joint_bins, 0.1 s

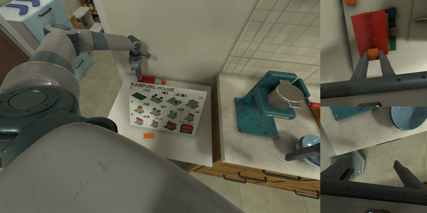R joints 122 64 -137 130 89 -68 61, 443 -360 311, 0 0 -100, 0 -100 0, 128. L joints 68 61 -94 75 85 -64 -44, 591 546 105, 0 0 -100, -87 -50 0, 31. Torso joints 830. Base. Head 34 58. Camera 112 38 800, 43 30 -85, 56 -83 0

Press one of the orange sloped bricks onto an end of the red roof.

128 128 128 128 128 128 128 255 128 128 128 128 128 128 128 91 128 128 128 128 128 128
